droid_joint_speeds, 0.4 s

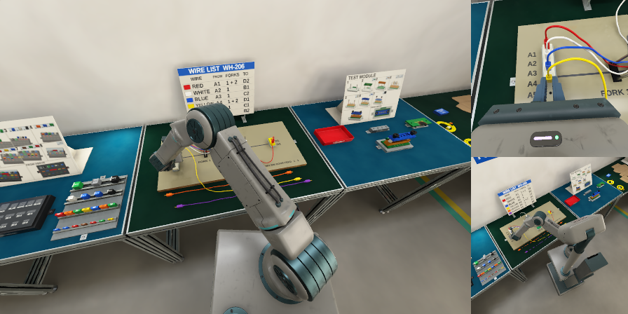R joints -39 57 22 91 80 -39 -61, 541 487 910, 65 15 -74, 23 -97 0, 11. Torso joints 599. Base. Camera -1 153 1604, 62 2 -78, 3 -100 0

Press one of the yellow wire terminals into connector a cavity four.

[0.00, 0.00, 0.01, 0.00, 0.02, 0.00, -0.02, 0.77, 0.001, 0.000, 0.000, 0.000]
